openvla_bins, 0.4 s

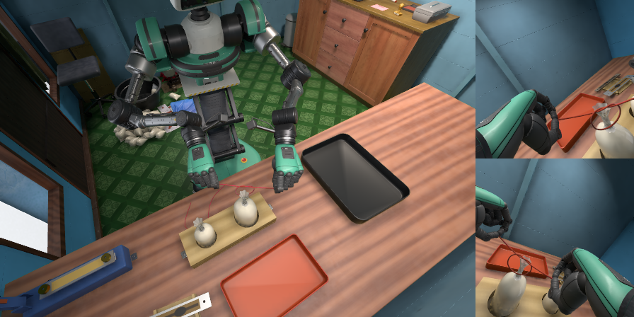R -63 86 661, 31 83 47, 11 46 -88, 0, tips 18 40 106, 19 51 108, 7 45 63, -10 43 56, -22 42 51. L 116 95 642, -11 88 46, -9 -47 88, 0, tips 18 -41 107, 20 -51 109, 7 -45 63, -10 -43 56, -22 -42 51. Base. Camera 796, -5 -60 -80

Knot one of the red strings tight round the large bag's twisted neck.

126 152 115 128 128 128 0 128 128 128 128 128 128 128 128 128 128 128 128 128 128 128 126 152 115 128 128 128 0 128 128 128 128 128 128 128 128 128 128 128 128 128 128 128 128 128 128
